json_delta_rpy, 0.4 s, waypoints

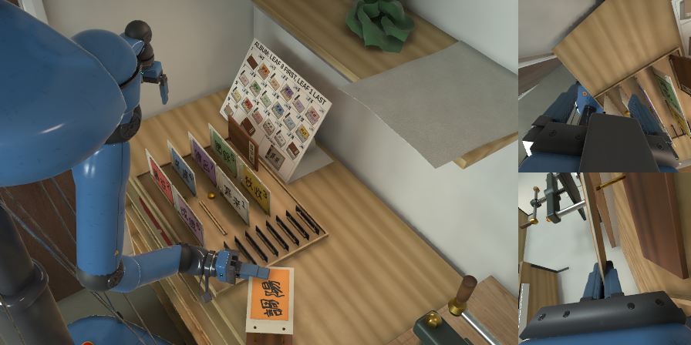R 255 -449 896, 25 -97 -3, 16 7 -98, 9. L 596 125 1026, 0 0 -100, 26 -96 0, 94. Base. Camera -505 -810 2136, 62 31 -72, 46 -89 1

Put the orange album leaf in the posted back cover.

{"right": {"position": {"x": -4.9, "y": -2.4, "z": -30.0}, "rotation": {"roll": 2.6, "pitch": -5.3, "yaw": -0.1}, "grip": 0.00}, "left": {"position": {"x": 0.2, "y": -0.1, "z": -0.1}}}
